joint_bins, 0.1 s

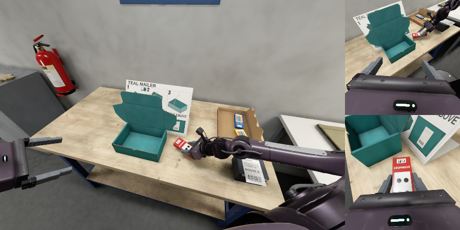R joints -1 79 -32 121 -15 -17 -110, 479 -244 53, 65 36 -67, 48 -88 0, 54. L joints 5 69 14 122 -67 22 -127, 456 209 281, 36 -76 -54, -93 -31 -18, 110. Torso joints 734. Base. Head -21 41. Camera 133 -30 633, 70 -27 -66, -36 -93 0

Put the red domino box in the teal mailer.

137 126 132 133 113 126 135 115 128 128 128 128 128 128 128 255 128 128 128 128 128 128
